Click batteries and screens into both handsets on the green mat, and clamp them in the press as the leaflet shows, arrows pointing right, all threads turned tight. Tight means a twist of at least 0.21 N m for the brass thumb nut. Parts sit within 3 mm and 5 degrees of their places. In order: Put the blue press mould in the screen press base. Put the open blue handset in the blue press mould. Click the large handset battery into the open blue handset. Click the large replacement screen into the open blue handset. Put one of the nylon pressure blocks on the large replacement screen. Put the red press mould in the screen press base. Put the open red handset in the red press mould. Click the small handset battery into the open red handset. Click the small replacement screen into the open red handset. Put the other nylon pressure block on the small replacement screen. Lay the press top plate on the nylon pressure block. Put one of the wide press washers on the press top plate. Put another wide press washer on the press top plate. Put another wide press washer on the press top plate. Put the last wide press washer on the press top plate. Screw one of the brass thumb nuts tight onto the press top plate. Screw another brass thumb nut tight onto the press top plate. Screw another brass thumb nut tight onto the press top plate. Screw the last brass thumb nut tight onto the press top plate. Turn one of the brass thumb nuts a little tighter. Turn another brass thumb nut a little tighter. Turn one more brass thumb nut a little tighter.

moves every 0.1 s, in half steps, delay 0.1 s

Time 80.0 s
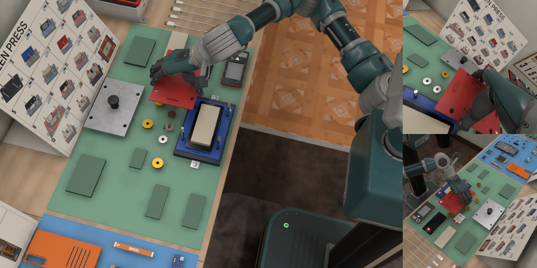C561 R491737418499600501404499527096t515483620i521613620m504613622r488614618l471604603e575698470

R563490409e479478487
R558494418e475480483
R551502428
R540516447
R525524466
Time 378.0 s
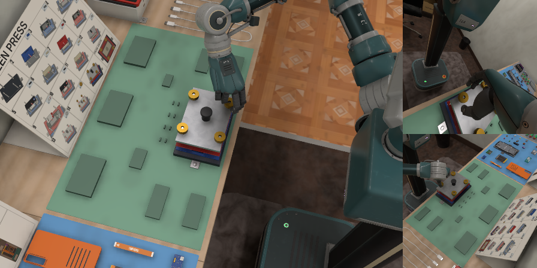C561 R524733414500600501542501409051t513514624i524579626m507580626r490540563l479539556e583678469

R514438494500468500500t501500500r500500502l500500502
R514454494500464500500r500500502l500500502
R514462494501462499500r500500502
R515468495501462499500e483476480
R515470495500462500500e486472479
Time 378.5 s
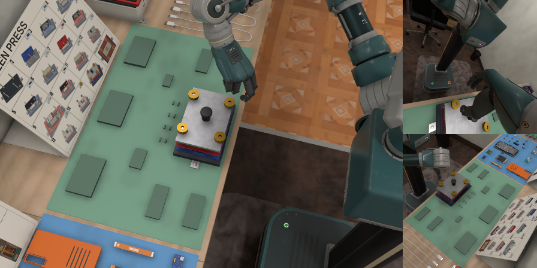C561 R527721413500600501568500426051t514514625i524579625m507580626r490540566l479539559e579673465

R517472493500462500500
R515474492500462500500
R514478494500464500500
R514478494501464499500
R514478494501468499500
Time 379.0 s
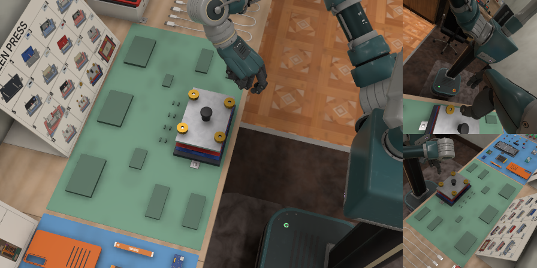C561 R531714412500600500588500453051t514514625i524579625m507580626r490540566l479539559e576669461

R512480495500472500500
R510484495500476500500
R508488497500482500500
R507492495500490500500
R504496496501496501500
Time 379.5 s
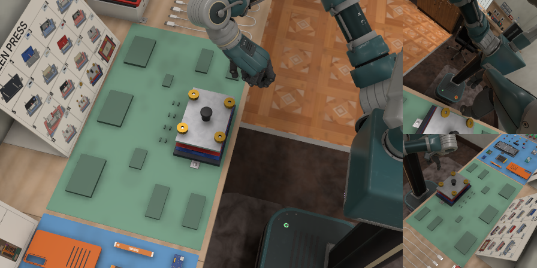C561 R533711412500600500596500471051t514514625i524579625m507580626r490540566l479539559e574668459

hold
hold
hold
hold
hold
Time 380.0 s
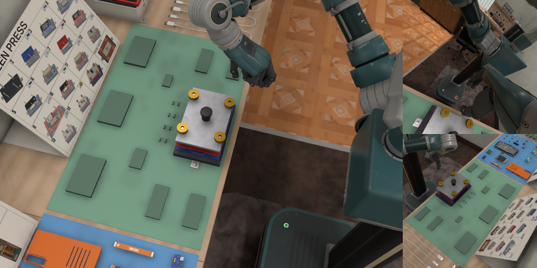C561 R533711412500600501596501471051t514514625i524579625m507580626r490540566l479539559e574667459

hold
hold
hold
hold
hold
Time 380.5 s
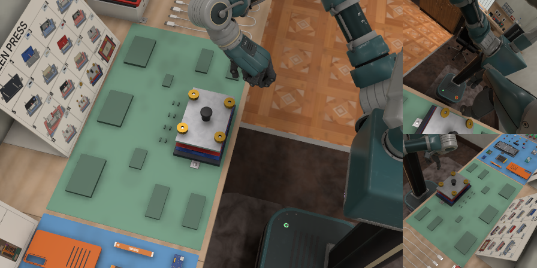C561 R533711412500600501596501471051t514514625i524579625m507580626r490540566l479539559e574667459

done
